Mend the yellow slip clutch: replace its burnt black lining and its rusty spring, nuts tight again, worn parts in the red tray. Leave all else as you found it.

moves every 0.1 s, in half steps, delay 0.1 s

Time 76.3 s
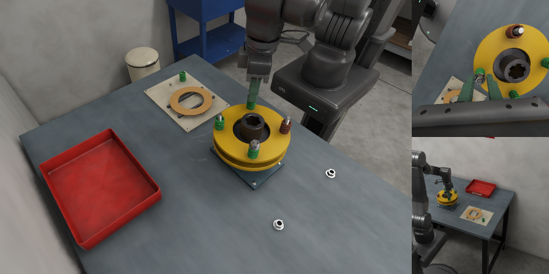C550 R531607370500600500474500404025e587487413

R500500500500618500500
R502498501500616500500
R501498503500616500500
R502500501500618500500
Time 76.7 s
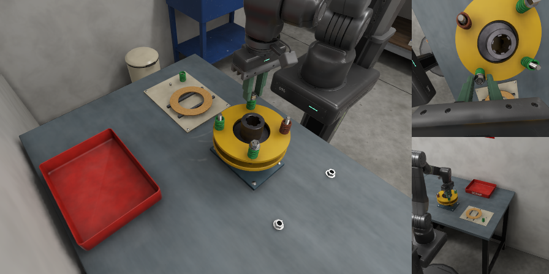C550 R531607370500600500405500468025e587487413

R500500500500618500500
R500500500500616500500
R501500503500616500500
R501500503500616500500
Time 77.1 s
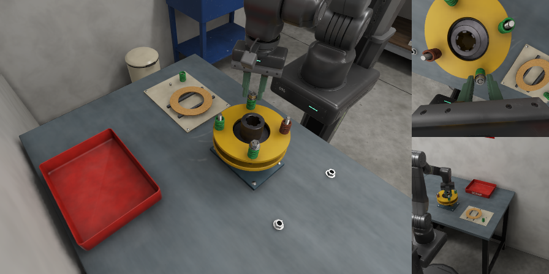C550 R531607370500600500410500543025e586487413

R502498501500616500500
R500498500500618500500
R500498500500618500500
R502500501500616500500
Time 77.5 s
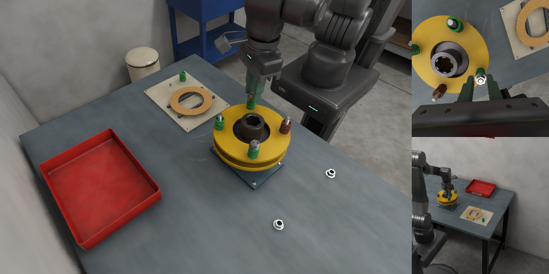C550 R531607370500600500486500599025e587487413

R502500501500616500500
R502500501500618500500
R499500502500618500500
R499500502500616500500
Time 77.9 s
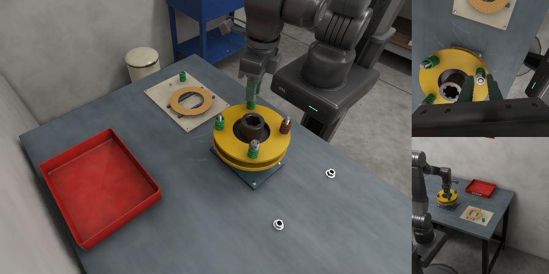C550 R531607370500600500558500581025e587487413

R502498501500616500500
R502498501500616500500
R502498501500608500483
R500500500500568500500
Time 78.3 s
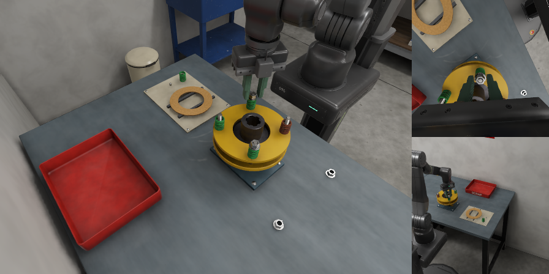C550 R531607370500600500600500508025e586487413

R500500500500526500500
hold
hold
hold
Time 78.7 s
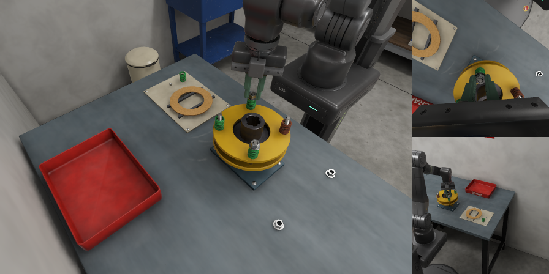C550 R531607370501600500597499477016e586487412

R501500503500492500500
R501498503500450500500
R501498503500408500500
R501498503500388500500
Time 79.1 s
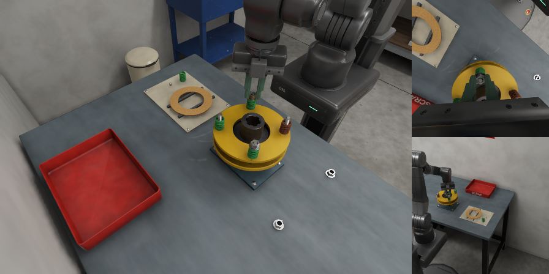C550 R531607370501600500600499492016e586487412

R501498503500384500500
R499498502500382500500
R499498502500382500500
R499498502500384500500
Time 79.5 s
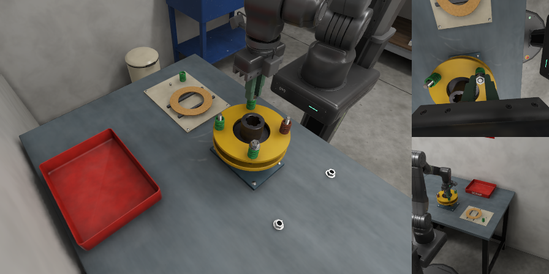C550 R531607370500600500571499570016e586487412

R497498501500384500500
R497498501500382500500
R498498499498382499500
R498498499498384499500
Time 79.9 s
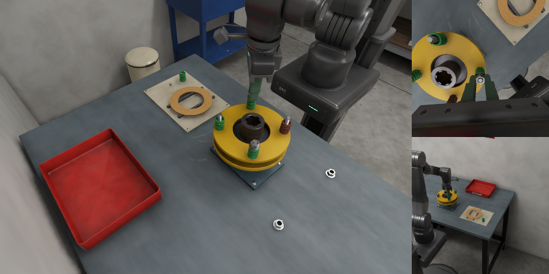C550 R531607370500600501492499600016e587487413

R498498499500384500500
R498498499499382502500
R499498497498382499500
R499498497500384500500
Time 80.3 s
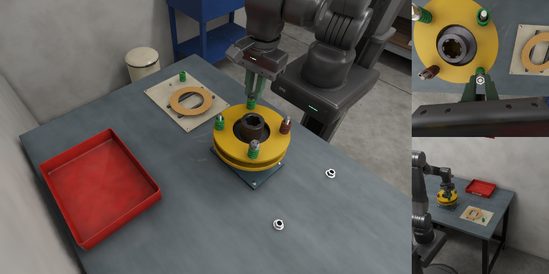C550 R531607371500600500419500558016e587487413

R499498497497384501500
R499498497498384499500
R501498498500382500500
R501498498498382499500
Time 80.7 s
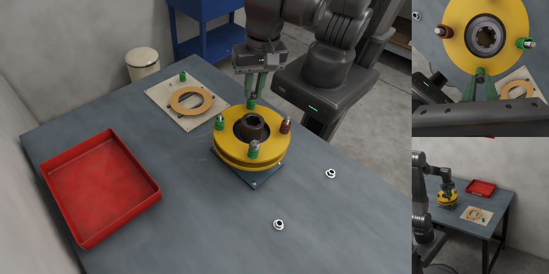C550 R531607371500600500406500465016e587487413

R501498498498384499500
R501498498498384499500
R503498499500382500500
R503498499500382500500
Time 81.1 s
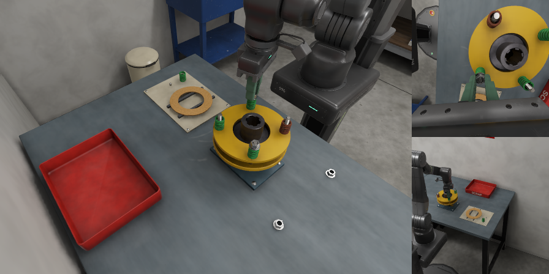C550 R531607370500600500457500410016e587487413

R503498499498392499510
R503498499498432499509
hold
R502500501500496500500
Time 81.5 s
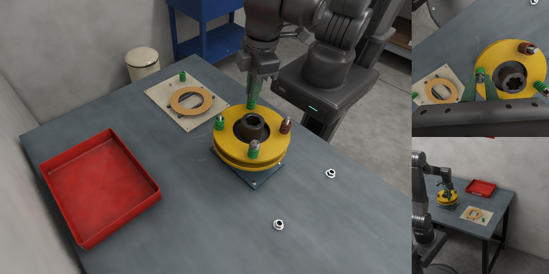C550 R531606370500600500528500404020e587487413

R502500501
hold
hold
hold
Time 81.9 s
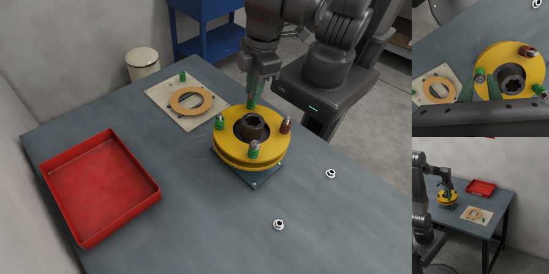C550 R531606370500600500529500404025e587487413

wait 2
R499498502500548500500
R499498502500598500500
R502500501500616500500
R502500501500616500500
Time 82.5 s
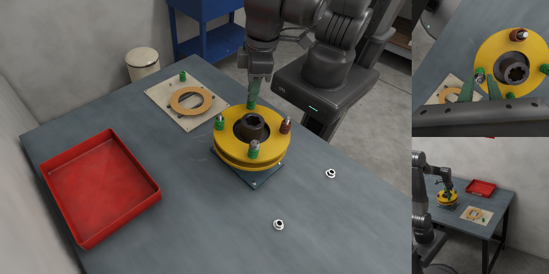C550 R531606370500600500484500401025e587487413

R502500501500616500500
R500500500500616500500
R500498500500618500500
R499498502500618500500
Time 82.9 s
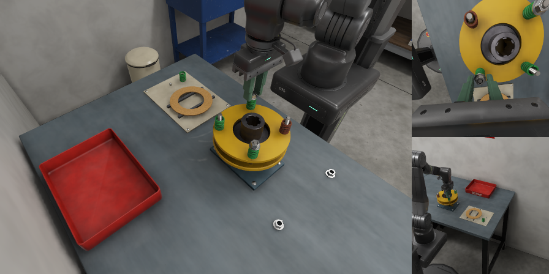C550 R531606370500600500409500459025e587487413

R501500503500616500500
R502500501500616500500
R502500501500616500500
R502498501500616500500
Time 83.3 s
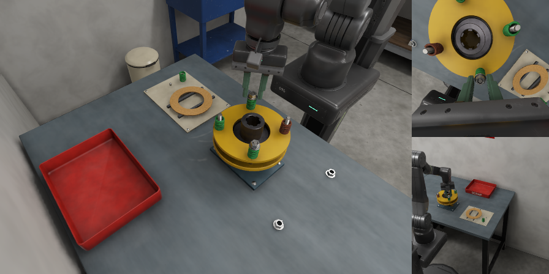C550 R531606370500600500406500533025e587487413

R502498501500618500500
R500500500500618500500
R499500502500616500500
R499500502500616500500
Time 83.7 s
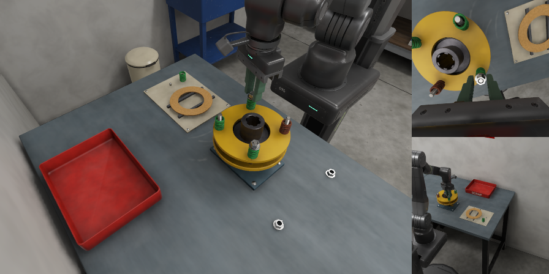C550 R531607370500600500475500597025e587487413

R502498501500618500500
R502498501500618500500
R502500501500616500500
R500500500500616500500
